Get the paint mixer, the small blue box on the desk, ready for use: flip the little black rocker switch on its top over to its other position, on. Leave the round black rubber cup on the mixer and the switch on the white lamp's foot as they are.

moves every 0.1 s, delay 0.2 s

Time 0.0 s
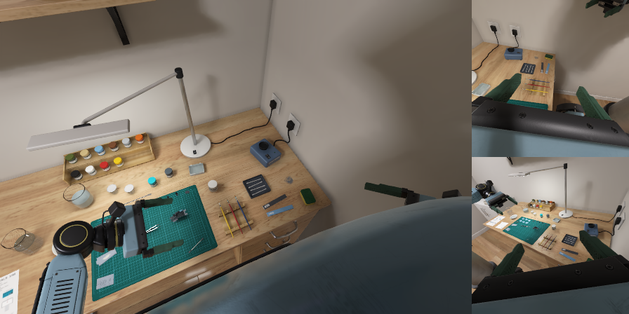C552 R573616307420535549550493586110e586586214 L460637306583542536538506408110e431606214

hold
R500502500 L500502500
R500505500e500505500 L500506500e500505500
R500511500e500511500 L500510500e500512500
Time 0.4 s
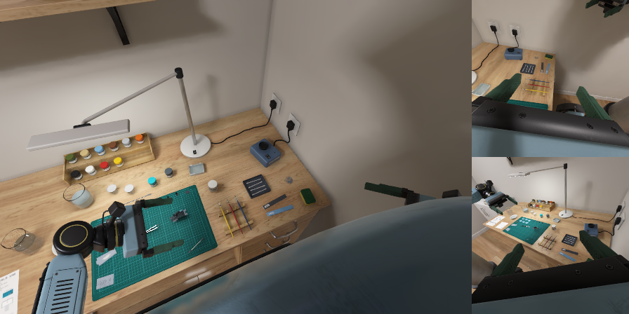C552 R573616307420535549550493586110e585586214 L460637306583542536538506408110e431606214

R500516500e500517500 L500515500e500517500
R500520500e500520500 L500520500e500520500
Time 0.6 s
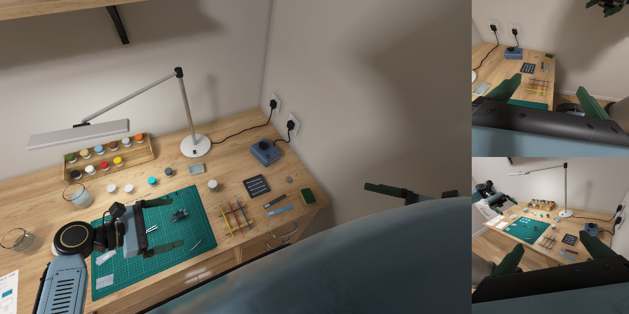C552 R572617307420535549550493586110e585586214 L460637306583542536538506408110e431606214

R500524500e499522500 L500525500e500521500
R500526500e499522501 L500526500e500521501
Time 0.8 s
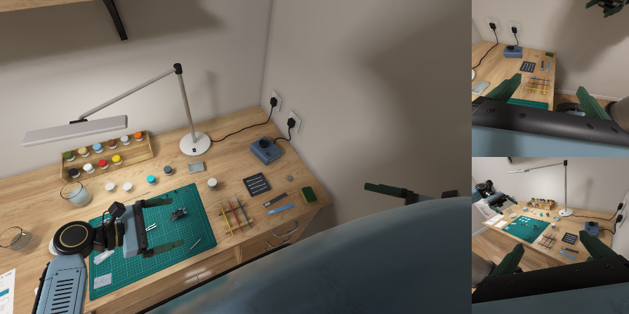C552 R572617307420535549550494586110e585586214 L460637306583542536538506408110e431606215

R500523500e500521500 L500522500e500520500
R500520500e500520500 L500520500e500520500
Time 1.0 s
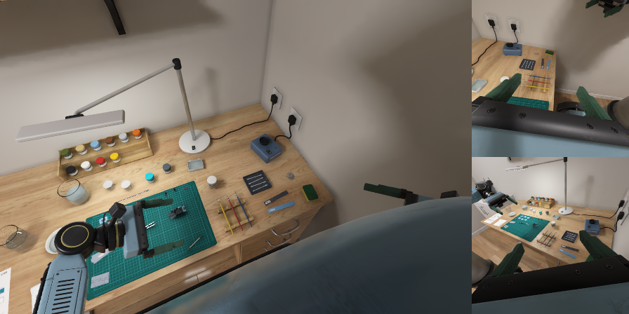C552 R572618307420535549550494586110e585587214 L460638306583542536538506407110e431606215

R500520500e500520500 L500521500e500520500
R500521500e500520500 L500522500e500520500
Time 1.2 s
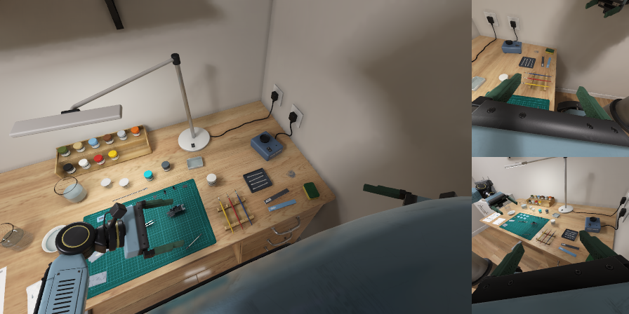C552 R572618307420535549550494586110e585587214 L460638307583542537538506408110e431606215

R500520500e500520500 L500520500e500520500
R500518500e500520500 L500518500e500520500
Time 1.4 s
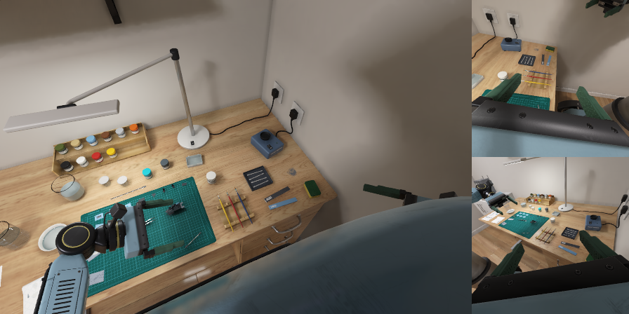C552 R572618307420535549550494586110e585587214 L460639307583542537538506408110e431606215

R500519500e500520500 L500519500e500520500
R500520500e501520500 L500520500e500520500
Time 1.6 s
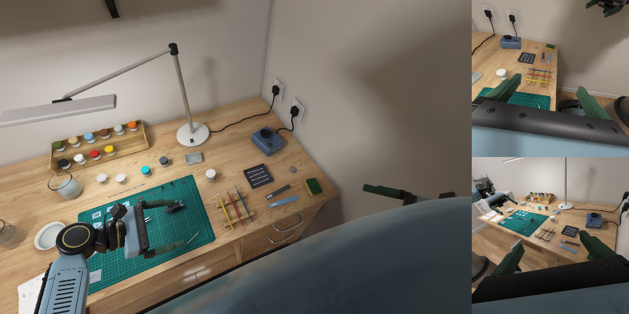C552 R572618307420535549550494586110e585587214 L460638307583542536538506408110e431606215

R500520500e500520500 L500521500e500521500
R500520500e500521500 L500520500e500521500
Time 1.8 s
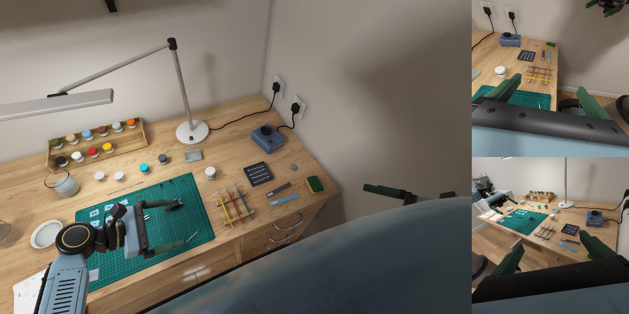C552 R572618307420535549550494586110e585587214 L460638307583542536538506408110e431606215

R500521500e500521500 L500520500e500521500
R500520500e500520500 L500520500e500521500
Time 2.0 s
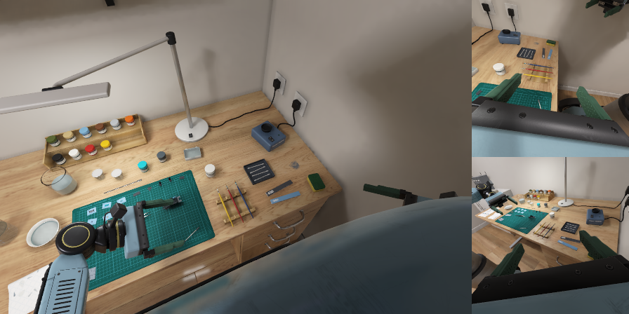C552 R572618307420535549550494586110e585587214 L460638307583542536538506408110e431606215

R500520500e500520500 L500521500e500520500
R500520500e500520500 L500520500e500520500
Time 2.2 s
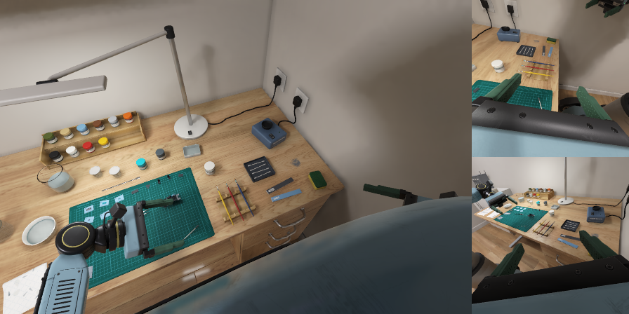C552 R572618307420535549550494586110e585587214 L460638307583542536538506408110e431606215

R500520500e500520500 L500520500e500520500
R500520500e500520500 L500519500e500520500
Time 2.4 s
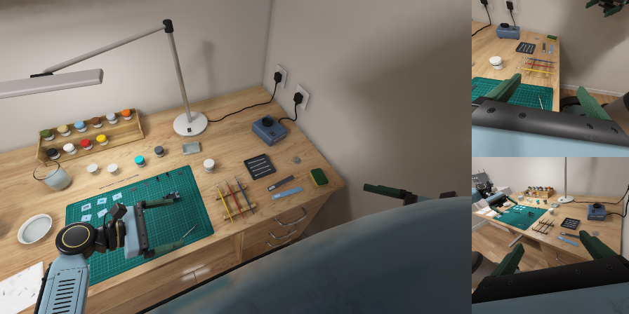C552 R572618307420535549550494586110e585587214 L460638307583542537538506408110e431606215

R500518500e501520500 L500518500e500520500
R500515500e501519499 L500515500e500521499
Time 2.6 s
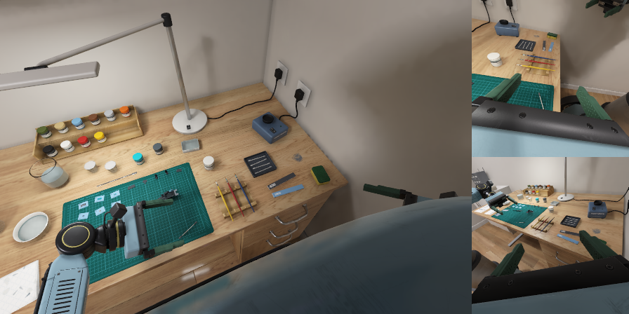C552 R572618307420535549550494586110e585587214 L460638307583542536538506408110e431606215

R500510500e501514499 L500510500e500515499
Le500507499
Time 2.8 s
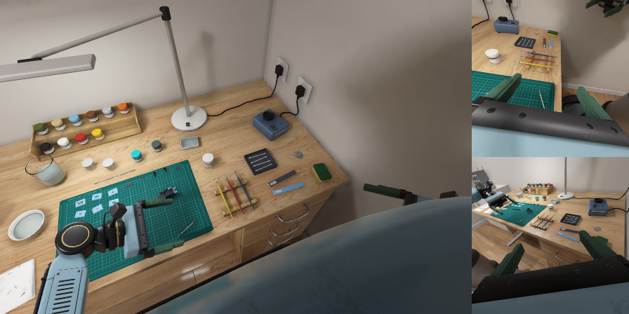C552 R572617307420535549550493586110e585586214 L460637307583542536538506408110e431606215

L500501500
hold
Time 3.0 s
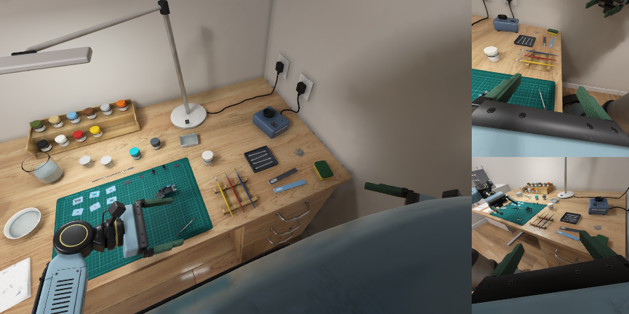C552 R572616307420535549550493586110e585586214 L460636307583542537538506408110e431606215

hold
R500501500
R499501501500500500478
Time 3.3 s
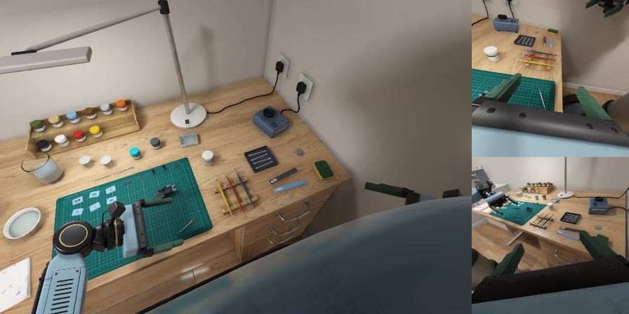C552 R572616307420535549550494586110e585586214 L460636307583542537538506408110e431606214

R494500508
R487499519500500500466
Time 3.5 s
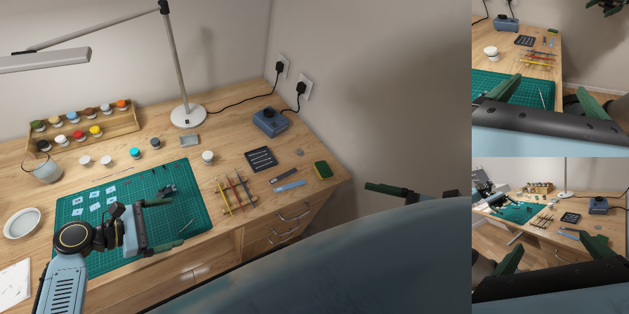C552 R572616308420535549550494586101e585586214 L460636307583542537538506408110e431606214

R479498532
R474498542500500500470
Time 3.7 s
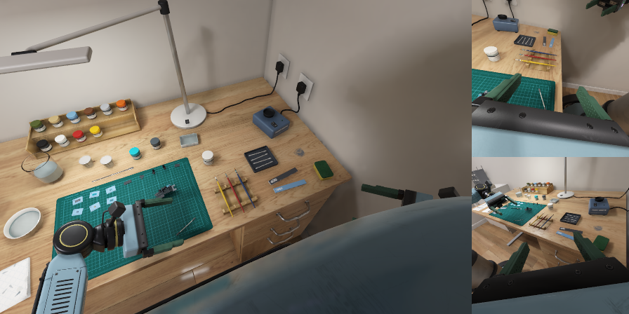C552 R570616311420535549550494586074e586588216 L460636307583542537538506408110e431606215

R474499548499501496500
R476500549498502491470e507514539
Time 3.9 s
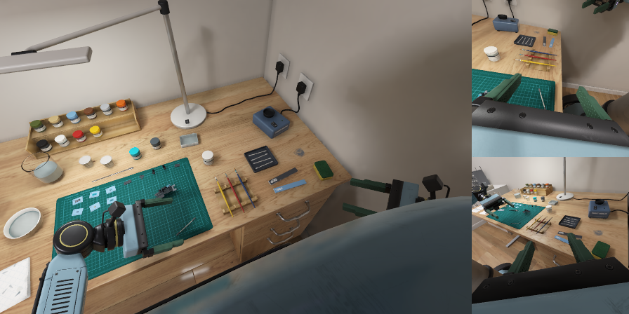C552 R564615320420535549550494586053e587591222 L460636307583542537538506408110e431606215

R477501550497502487500e509511543
R479502550496502485470e511508548
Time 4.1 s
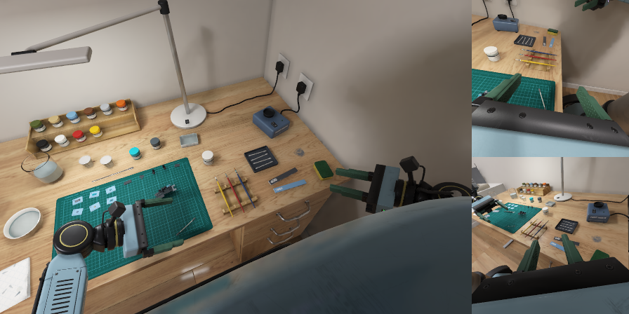C552 R559615331423540549550492586030e588594231 L460636307583542537538506408110e431606214

R481503551496502483500e509506554
R483504551496503482500e505505558
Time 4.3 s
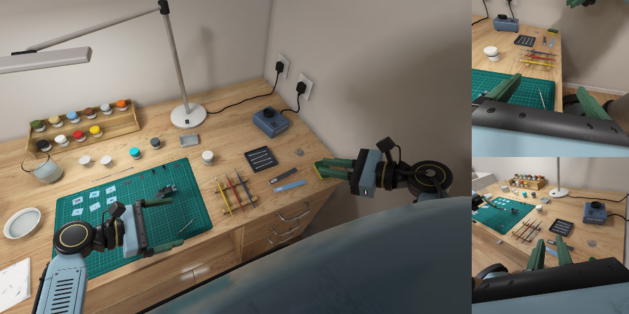C552 R554616342428550549550489586009e591596241 L460636307583542537538506408110e431606215

R484504552495503482500e500502561
R484504552495503483500e495499563
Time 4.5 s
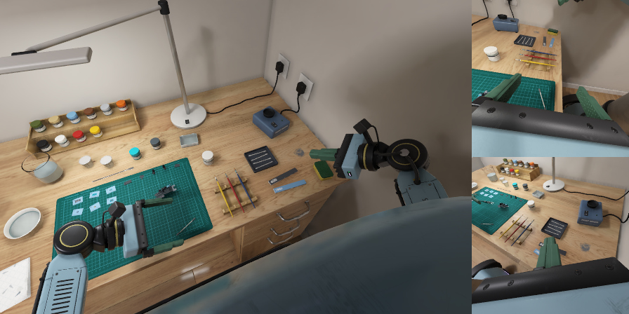C552 R550617353436560548550485585000e592597253 L460637307583542537538506408110e431606214

R486505552496503483500e490496563
R487507551496503482500e484493562
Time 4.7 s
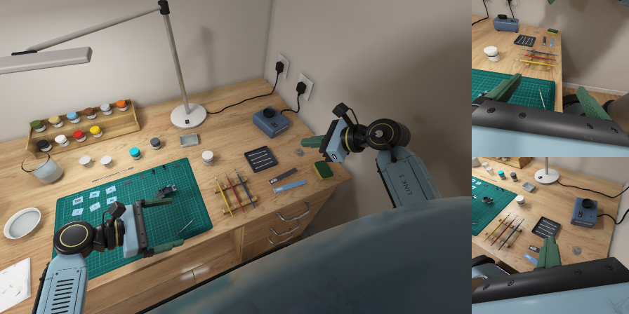C552 R547618364445569547549482585000e591597268 L460637307583542537538506408110e431606214

R487509551495503482500e478489561
R488511551495503483500e473485558
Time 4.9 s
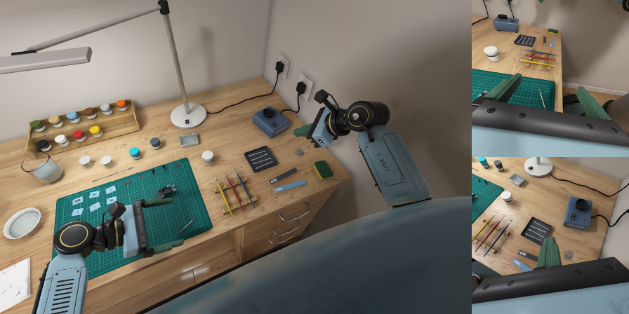C552 R544619375456577546548478585000e588596281 L460636307583542537538506408110e431606214

R489514550496503483500e468483554
R489517548496502483500e468478552
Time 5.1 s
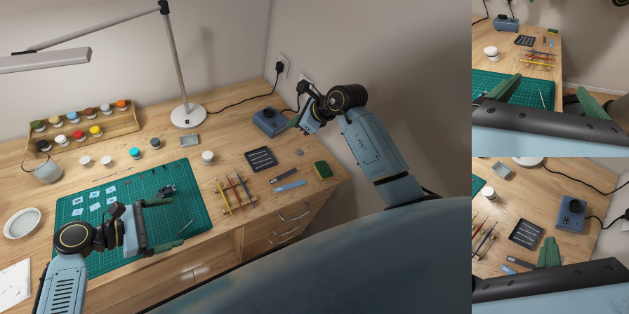C552 R541622387467584543547475585000e582592294 L460637307583542537538506408110e431606214

R491521540496502484500e474474546
R495523531496502486500e478474537
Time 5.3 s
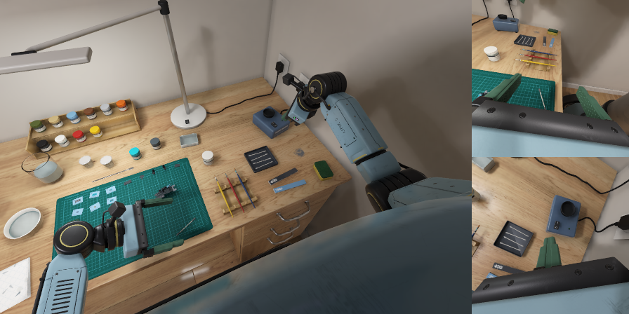C552 R539625397479589541545472585000e575588305 L460636307583542537538506408110e431606214

R498523519497502489500e484480525
R499520508499501493500e491488514
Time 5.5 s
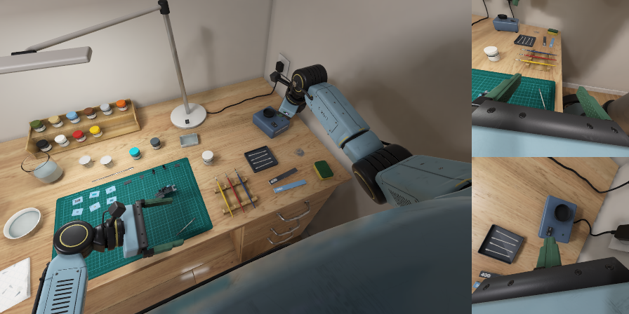C552 R538630405489592539543469585000e571582314 L460636306583542537538506408110e431606214

R500513502499500497500e497495505
R500505500500500499500
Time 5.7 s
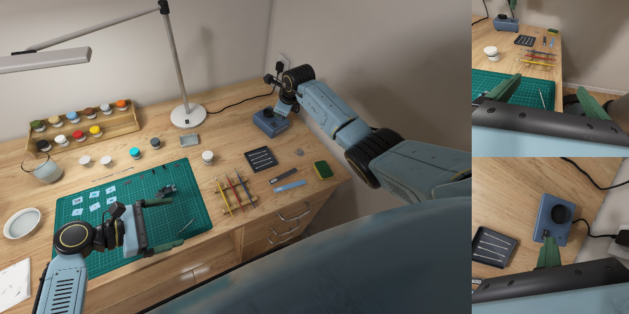C552 R538634407495592538542468585000e569579317 L460637306583542537538506408110e431606214

hold
hold
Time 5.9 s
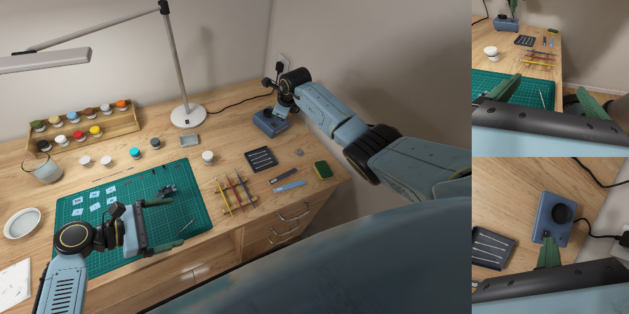C552 R537635407496593538542467585000e568579318 L460636307583542537538506408110e431606214

hold
R499501501
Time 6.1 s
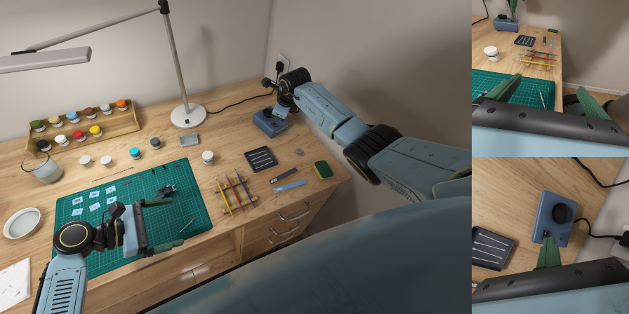C552 R537635407496592538542467585000e568579317 L460636307583542537538506408110e431606214

R497502503e497495505
R497503505e497493506
R498503505e497494506
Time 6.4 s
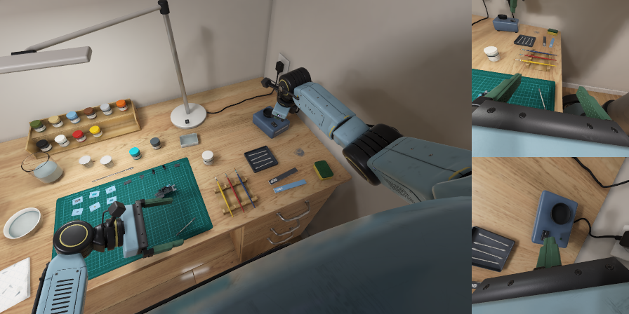C552 R537636408496593538542467585000e568578318 L460636307583542536538506408110e431606215

R498503504e497495505
R497503504e497495505
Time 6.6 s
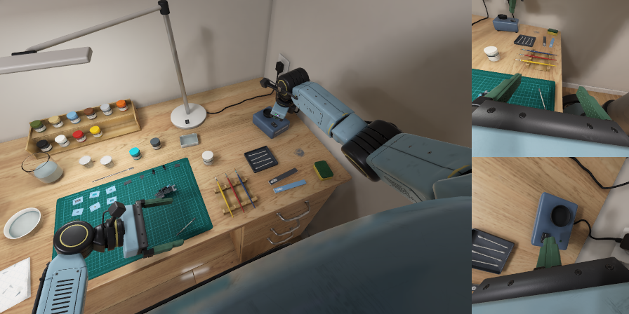C552 R536636409496593538542467585000e567577319 L460637307583542537538506408110e431606214

R497503504e497495505
R498504503e496496505
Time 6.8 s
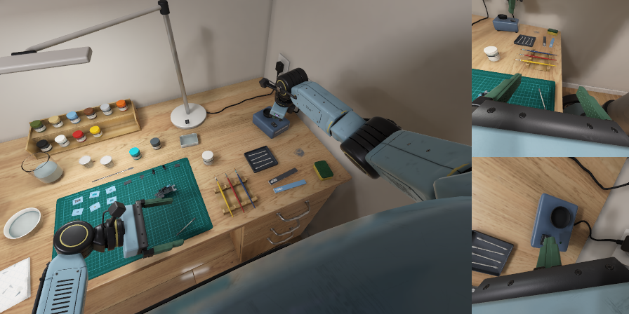C552 R536637410496593538542467585000e566575321 L460636307583542537538506408110e431606215

R498503503
R498504503
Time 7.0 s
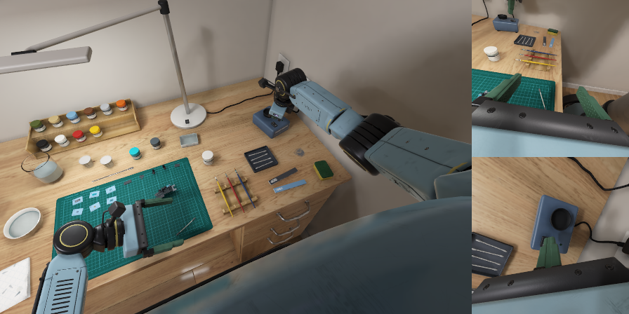C552 R535638411496593538542467585000e566574321 L460636307583542537538506408110e431606214

R498504503
R498505502
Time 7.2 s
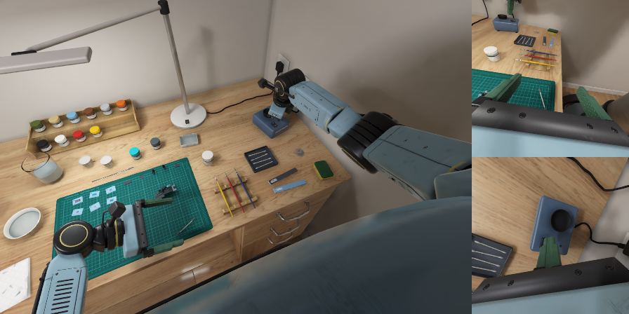C552 R535639411496593538542467585000e564574322 L460636307583542537538506408110e431606215

R499505501
R499505501
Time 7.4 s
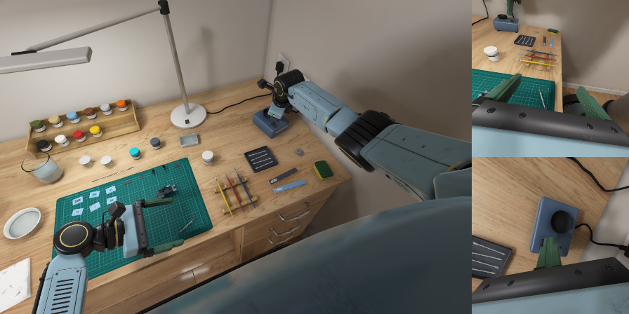C552 R535640412496593538542467585000e563574322 L460636307583542537538506408110e431606214

R500506501
R500506501
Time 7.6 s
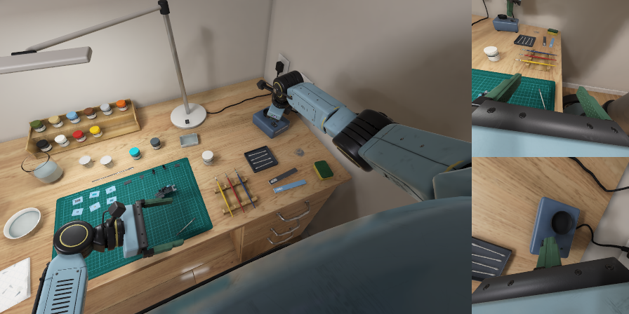C552 R534641412496593538542467585000e562574323 L460636307583542537538506408110e431606215

R500506500
R499505500
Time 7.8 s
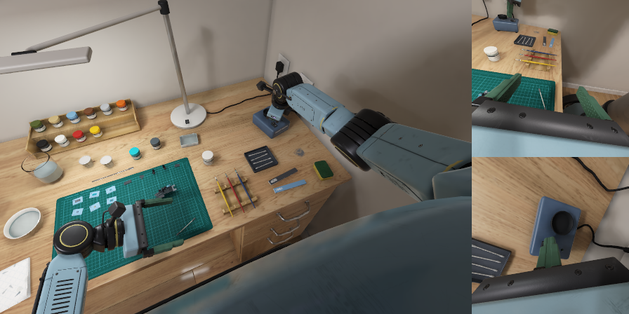C552 R535642412496593538542467585000e561573323 L460636307583542537538506408110e431606214

R500505499
R500505500
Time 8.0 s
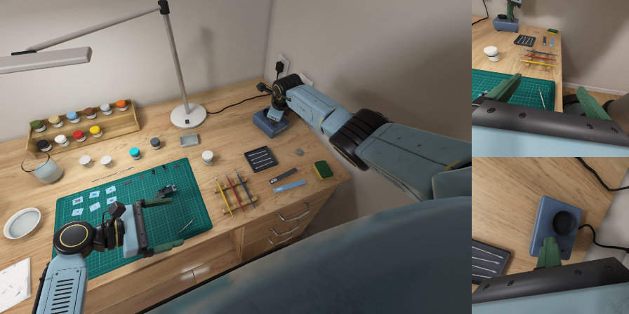C552 R534643412496593538542467585000e561574323 L460636307583542537538506408110e431606215

R501505500
R501506499
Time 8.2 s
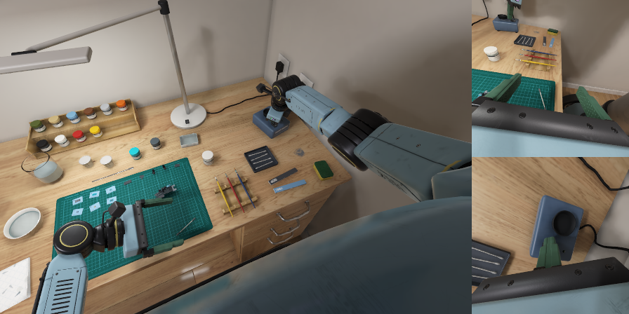C552 R534644412496592538542467585000e560574323 L460636307583542537538506408110e431606215

R501506499
R500500500500500500500
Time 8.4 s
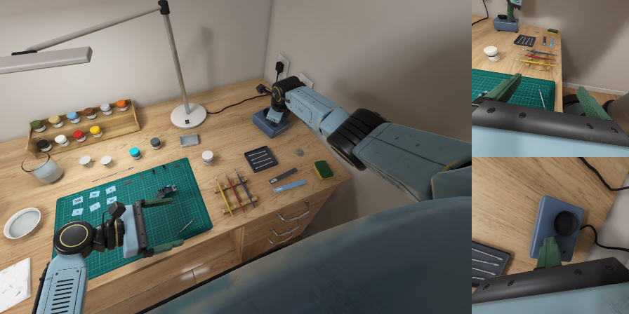C552 R534644412496592538542467585000e560574323 L460636307583542537538506408110e431606215

hold
hold
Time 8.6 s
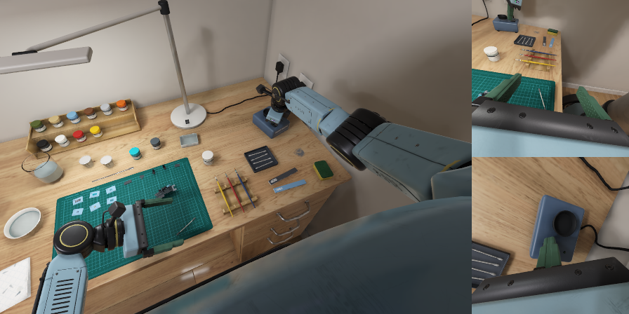C552 R534644412496592538542467585000e560574323 L460636307583542537538506408110e431606215

R501501500
hold
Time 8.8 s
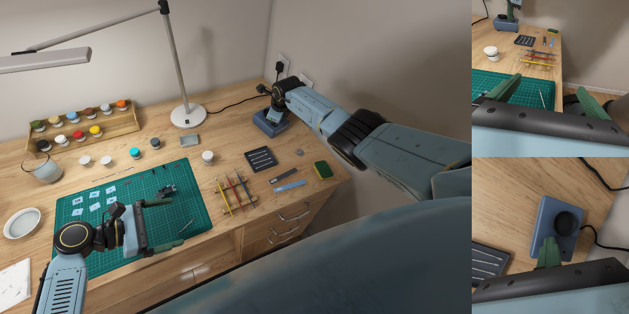C552 R534644412496592538542467585000e560574323 L460636307583542537538506408110e431606215

hold
R501499499499500500500
R501491498
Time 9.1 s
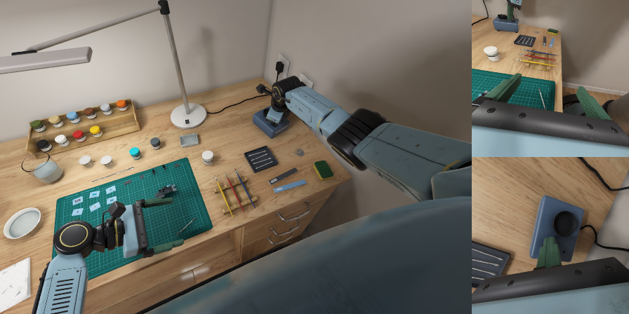C552 R534644412496592538542467585000e560574323 L460636307583542537538506408110e431606215

R501481497500500500537
R501471492
